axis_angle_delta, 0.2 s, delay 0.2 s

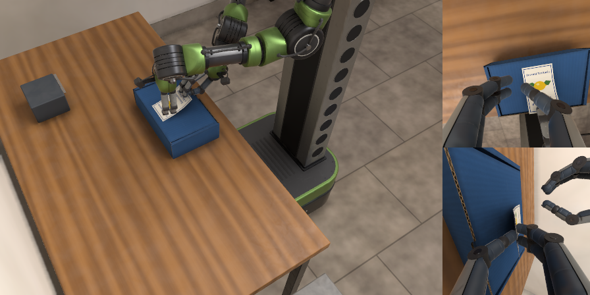R 436 -1 111, 89 1 -46, 46 0 89, 0, tips 0 -6 144, 12 7 146, -12 7 146. L 527 52 151, 5 -1 -100, -26 -96 0, 13, tips 0 16 146, 12 -14 146, -12 -14 147. Base. Camera 857 865 1099, -32 -51 -80, -85 53 1

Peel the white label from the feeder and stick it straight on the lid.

right position: -0.1 0.0 -0.3; rotation: 0.07 1.00 0.03 2.5; thumb: 0.0 0.7 -0.3; index: 0.0 -0.8 -0.4; middle: 0.0 -0.8 -0.3
left position: -0.6 -5.2 -4.3; rotation: -0.41 0.91 -0.04 0.5; gripper: 1.4; thumb: 0.0 0.0 -0.1; index: 0.0 0.0 0.0; middle: 0.0 0.0 0.0
base: 0.0 0.0 0.0
